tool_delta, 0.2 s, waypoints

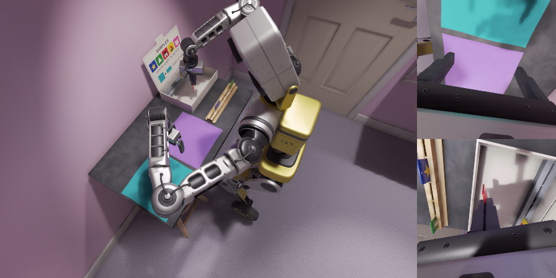R -108 802 787, 0 100 0, -100 0 10, 2. L -194 795 423, 0 100 0, -87 0 50, 110. Base. Camera 933, -3 87 49, 100 4 0

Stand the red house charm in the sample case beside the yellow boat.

R467528508495498516501 L500500500500500500500 B500500500
